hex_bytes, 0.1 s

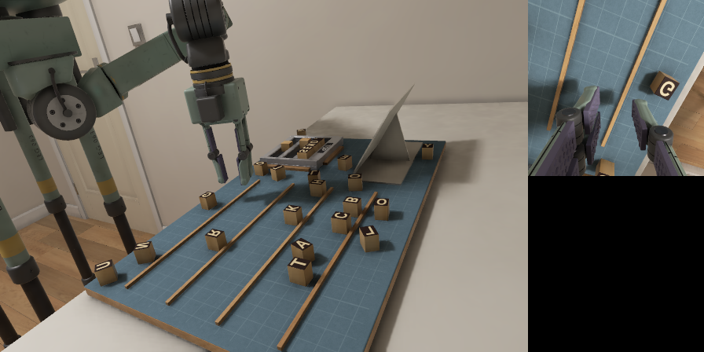R -88 217 553, 1 100 1, -98 0 20, 30. Base. Camera 295, -6 39 92, 99 16 0

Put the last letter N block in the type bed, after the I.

9268C97FE80480877CBF5800800800
